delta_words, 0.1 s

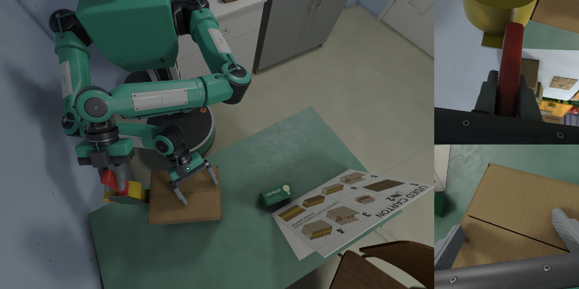R -77 664 132, 37 73 -58, -84 0 -54, 110. L -275 491 112, -2 74 -67, 99 10 8, 22. Base. Camera 1658, -3 91 41, 100 3 0

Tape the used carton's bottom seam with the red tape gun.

R left 1 down 9 near 2 tipaway 1 cw 1 tipleft 1 open 1 L right 4 up 5 near 1 tipright 3 close 22 B500500500
